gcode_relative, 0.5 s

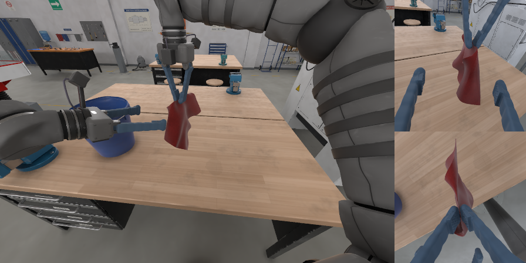R 540 -46 388, 0 0 -100, -64 -77 0, 2. L 482 61 361, 58 -74 -34, -79 -61 1, 124. Camera 104 -18 580, 77 -16 -61, -20 -98 0

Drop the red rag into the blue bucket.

T1 G91 G1 X0.0 Y-0.1 Z0.0 A0.0 B0.0 C0.0 S0.0
T2 G91 G1 X-2.0 Y-2.1 Z0.4 A0.0 B-0.2 C-0.6 S123.9
